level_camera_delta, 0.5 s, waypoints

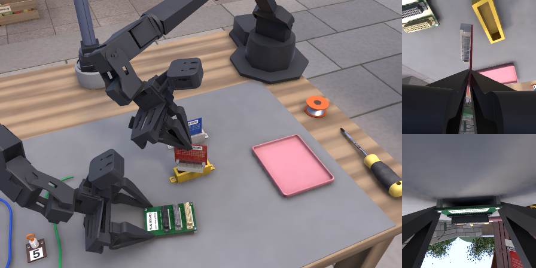R -92 567 387, 81 57 12, -14 0 99, 59. L -21 471 479, 59 80 -9, 15 -1 99, 0. Camera 583, 0 68 73, 100 0 0

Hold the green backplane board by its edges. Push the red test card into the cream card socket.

R500500500500500500490 L501492467501563500499
